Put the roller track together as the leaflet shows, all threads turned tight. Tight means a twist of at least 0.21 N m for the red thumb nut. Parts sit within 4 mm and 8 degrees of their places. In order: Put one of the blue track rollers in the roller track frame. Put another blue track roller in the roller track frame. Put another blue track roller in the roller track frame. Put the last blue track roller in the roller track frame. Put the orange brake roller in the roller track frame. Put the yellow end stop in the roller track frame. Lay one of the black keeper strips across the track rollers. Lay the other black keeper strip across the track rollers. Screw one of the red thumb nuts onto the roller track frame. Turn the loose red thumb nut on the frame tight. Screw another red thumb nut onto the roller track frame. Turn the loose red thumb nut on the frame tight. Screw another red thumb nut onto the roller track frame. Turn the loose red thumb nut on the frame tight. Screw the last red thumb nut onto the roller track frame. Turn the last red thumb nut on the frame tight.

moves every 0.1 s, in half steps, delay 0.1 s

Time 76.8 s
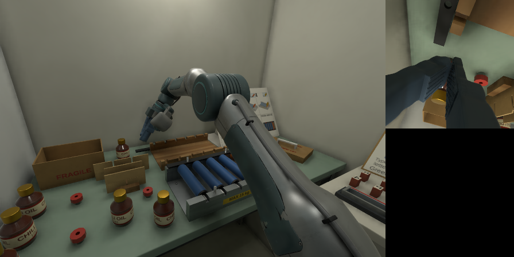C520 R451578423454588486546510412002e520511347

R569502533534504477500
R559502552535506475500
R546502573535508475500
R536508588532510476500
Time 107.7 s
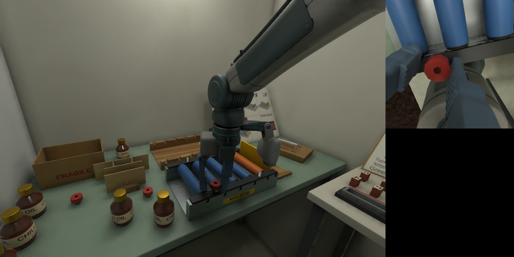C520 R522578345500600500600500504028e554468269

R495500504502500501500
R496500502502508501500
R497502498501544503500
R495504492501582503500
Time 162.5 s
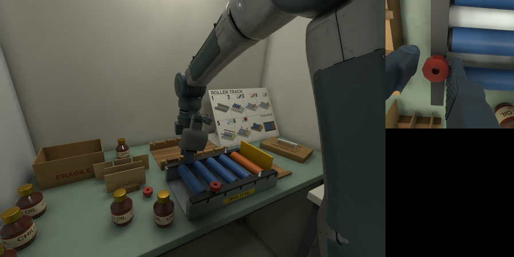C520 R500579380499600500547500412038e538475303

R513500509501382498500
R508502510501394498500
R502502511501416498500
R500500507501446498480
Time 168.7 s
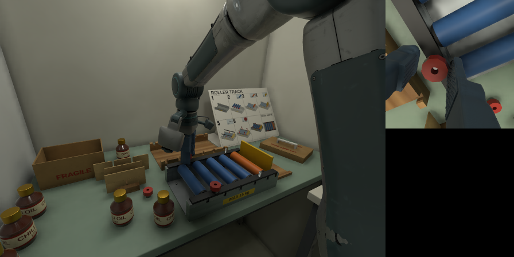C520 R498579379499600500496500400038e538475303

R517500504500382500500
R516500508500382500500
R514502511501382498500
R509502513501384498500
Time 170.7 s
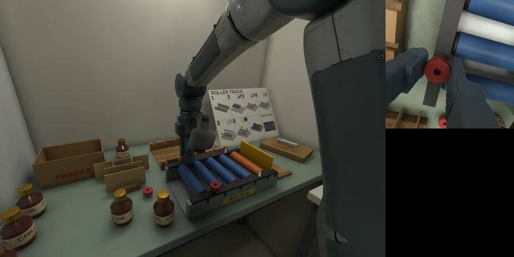C520 R499579380501600500523500403028e537475304

R486500500501618503500
R486500503501618503500
R487500506501618503500
R487500509501616503500
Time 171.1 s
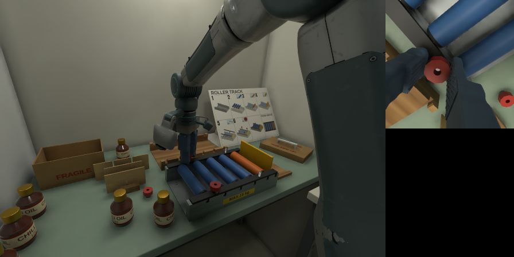C520 R496579381501600499438500421028e536476305

R491500511501616503500
R494500513501618503500
R497502512502618501500
R500502514502618501500
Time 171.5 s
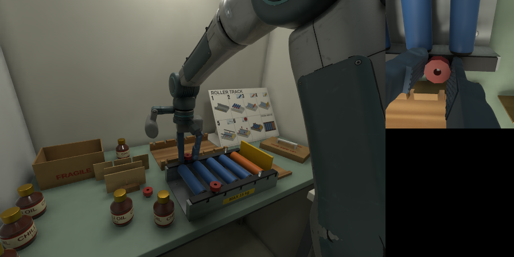C520 R495579384500600499400500499028e535477307

R503502514502618501500
R507502512502618501500
R510502511502618501500
R512502508502618501500
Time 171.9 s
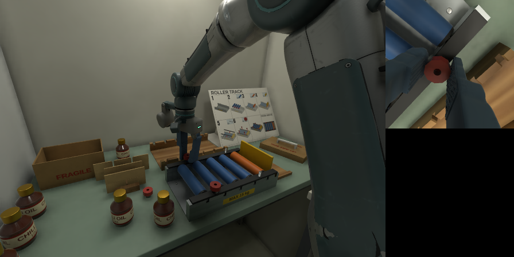C520 R496579386500600499437501578028e535477309

R514502504502618501500
R513502501502618501500
R516502498502618501500
R515502495503616499500
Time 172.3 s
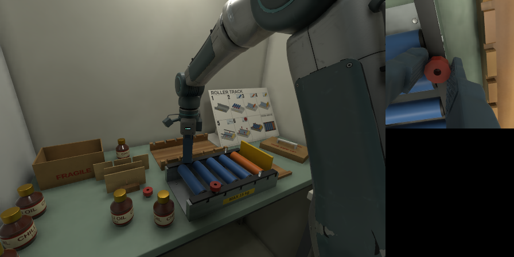C520 R499579387499600499521501598028e536477309

R512502493501610498500
R510502492500598500500
R506502494500560500500
hold
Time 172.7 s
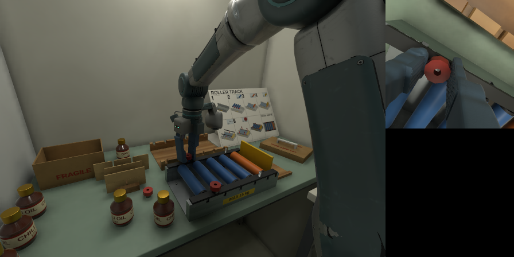C520 R501579386499600500578501563028e537476307

hold
R501502498500500500500
R501502498500500500510
hold
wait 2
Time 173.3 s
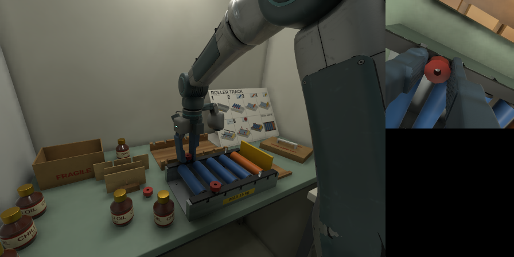C520 R501579386499600500579501562034e537476308

R498500499500496500500
R498500503500468500500
R497500508500436500500
R493500507501408498500
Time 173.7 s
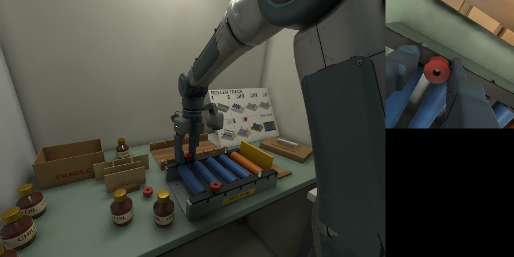C520 R501579387500600500567501574038e537477309

R488500504501390498500
R483502501500382500500
R484502499500382500500
R484500495500382500500
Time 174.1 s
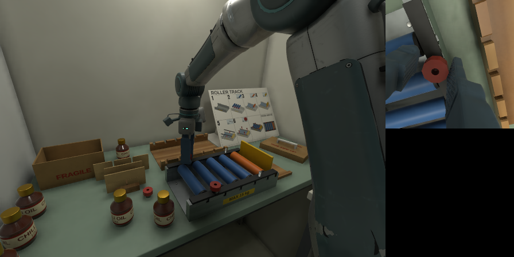C520 R498579388500600500491500600038e535478310

R485500490500382500500
R487502487500382500500
R491502485500382500500
R495500482500382500500
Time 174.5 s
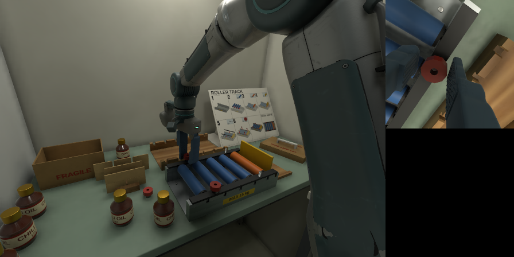C520 R495579386500600500416500555038e534477309

R498500482500382500500
R500500481500384500500
R505502482500384500500
R508500484500382500500
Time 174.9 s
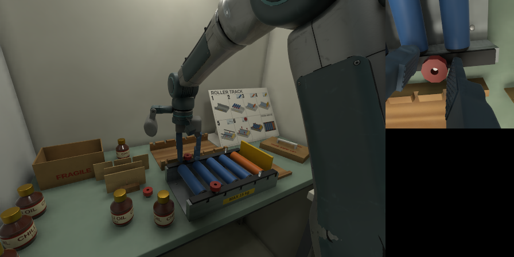C520 R494579382500600500405500469038e535476306

R513500484498382499500
R515500488498382499500
R517502492500382500500
R518502495500382500500
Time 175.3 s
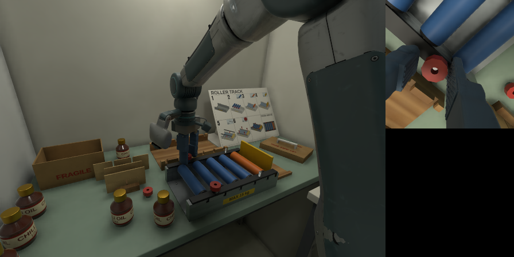C520 R497579380500600500465500406038e537475303

R518502498501382498500
R518500502501382498500
R516500505501386498500
R511502509501400498500
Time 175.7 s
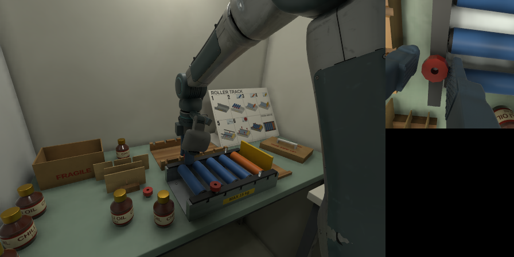C520 R501579380499600500551500414038e538475303

R505502510501420498480
R503500507500454500500
hold
R500502500
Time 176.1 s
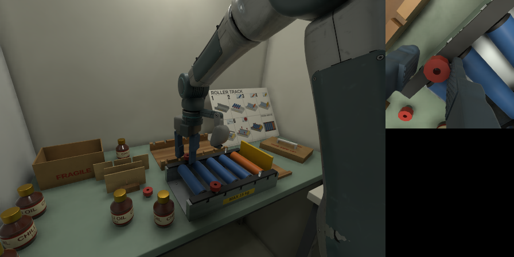C520 R502579382499600500586500448031e538475304

R498502499500500500500
hold
R499502497500506500500
R496502495500538500500
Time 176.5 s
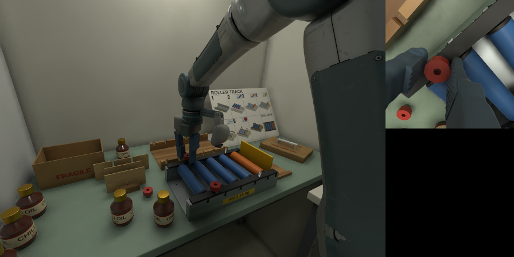C520 R501579382500600500585500448029e538475304

R494502491500574500500
R491502492500598500500
R488502492500612500500
R486502496499618502500
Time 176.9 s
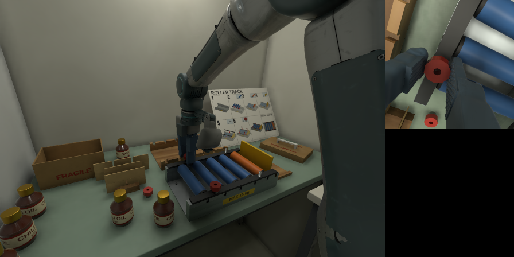C520 R500579380500600500542500409029e537475304

R485502497501618503500
R486502500501618503500
R486502503501618503500
R488502507501618503500
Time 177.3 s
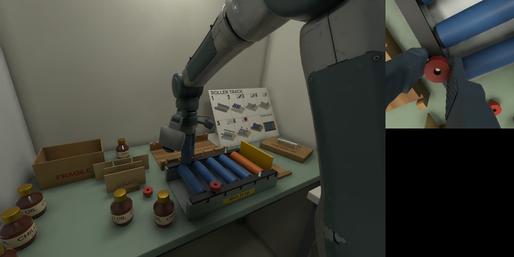C520 R497579380500600500455500411029e536475305

R491502511501618503500
R492502512501618503500
R497502512501616503500
R499502513502616501500
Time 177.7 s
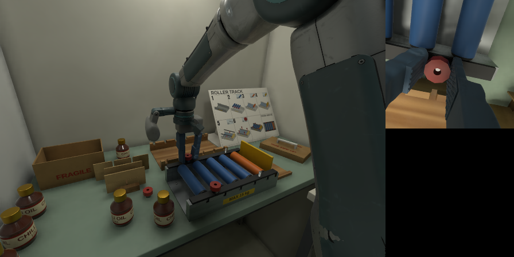C520 R495579383500600499402500479029e535477307

R503502514502618501500
R507502512502618501500
R508502510502616501500
R510502507502606501500
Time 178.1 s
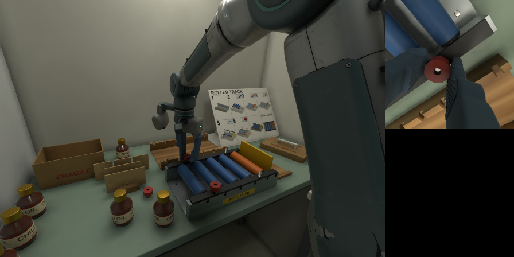C520 R496579386500600499422501563029e535477309

R511502505502594501500
R511502502502582501500
R510502499502572501500
R508502498500562500500
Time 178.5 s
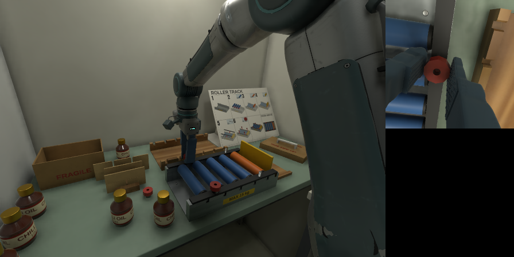C520 R497579387499600499479500598030e536477309

R508502498501552498500
R506502499501530498500
hold
hold
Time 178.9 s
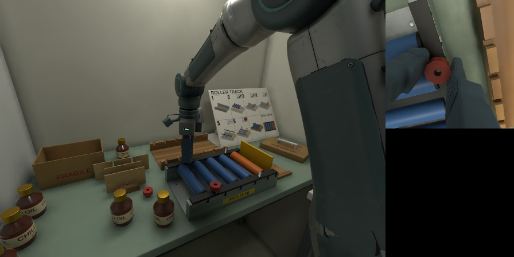C520 R499579387500600500509500600027e536477309

R503500499500514500500
R506500499500530500500
R508500498502548501500
R509500497502560501500
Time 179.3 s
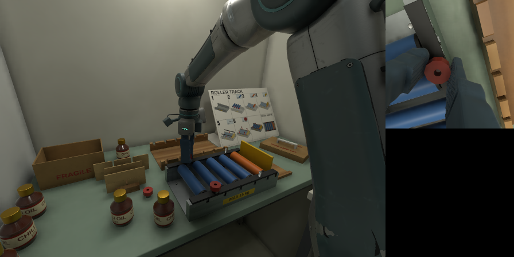C520 R499579387500600500523500597028e536477309

R508500495500554500500
R503502495500538500500
R503502495500520500500
R502502497
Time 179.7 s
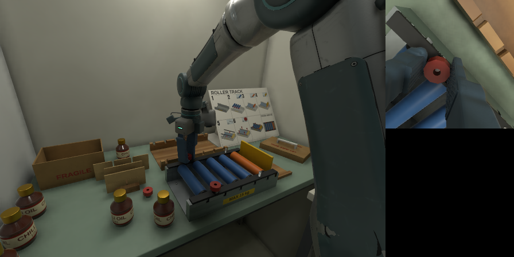C520 R500579387500600500554500584029e537477308

hold
hold
R502502497500500500510
R501502498500500500509
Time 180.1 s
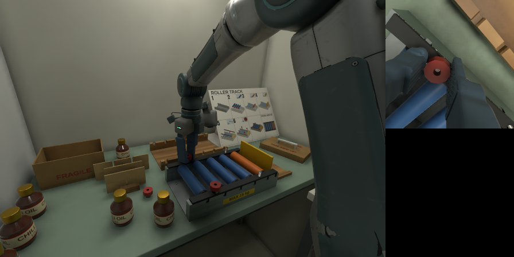C520 R500579387500600500555501583029e537477308

hold
R499500497
R498500499500484500500
R497500505500454500500
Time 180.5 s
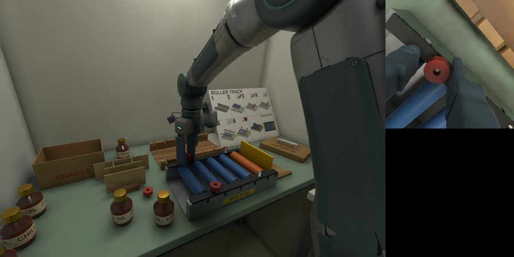C520 R500579387500600499551501586038e537477309

R491500506502422501500
R486502503502398501500
R487500499501396498500
R490500493501410498500
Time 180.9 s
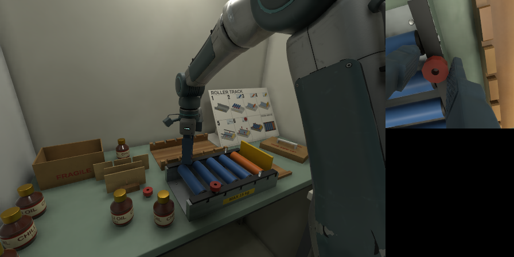C520 R498579388500600500485500599038e535478310

R494500491500438500480
R499502494500472500500
hold
hold
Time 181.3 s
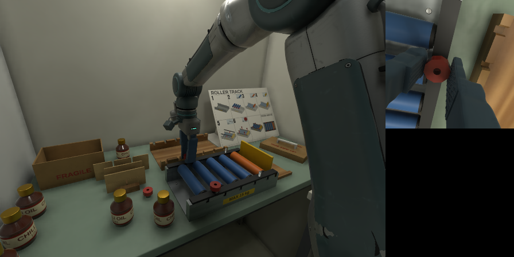C520 R497579387500600500458500591029e535477309

hold
hold
R501502498499512502500
R503502499499530502500
R506502499500544500500
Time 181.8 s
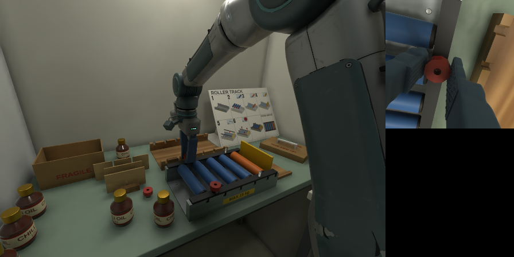C520 R497579387500600499463500593029e535477309

R507502500500548500500
R508502498502536501500
R506502499502518501500
hold
